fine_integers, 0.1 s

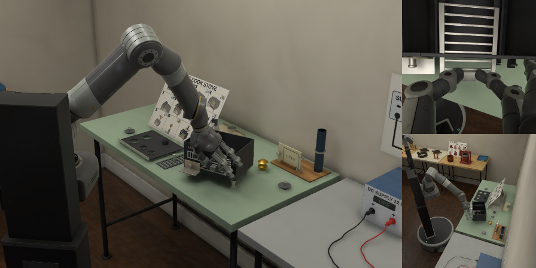R 417 -456 105, 28 -21 -94, -42 -90 8, 17, tips 0 -21 175, 30 101 174, 0 20 178, -30 94 177. Base. Camera -1413 -618 1057, 91 10 -41, 11 -99 0
41732,-45639,10513,28840,-6171,4880,1710,0,-2073,17505,3034,10076,17422,0,1968,17777,-3034,9436,17667,0,0,0

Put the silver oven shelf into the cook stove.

41716,-45637,10557,28835,-6172,4907,1595,0,-2237,17507,3034,10093,17412,0,2065,17828,-3034,9431,17672,5,-1,5
